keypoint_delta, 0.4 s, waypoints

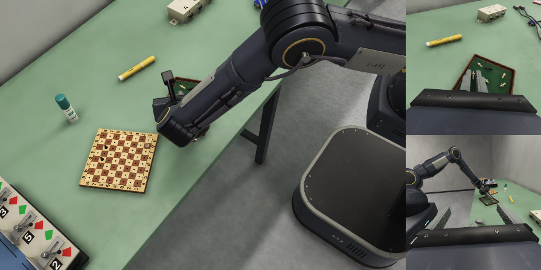R 283 540 883, -54 7 -84, -84 2 55, 110. L -107 723 571, -11 58 81, 99 0 14, 11. Camera 755, -4 85 53, 100 5 0

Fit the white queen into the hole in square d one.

R500500500500500500500500500 L501513501494501499503501500
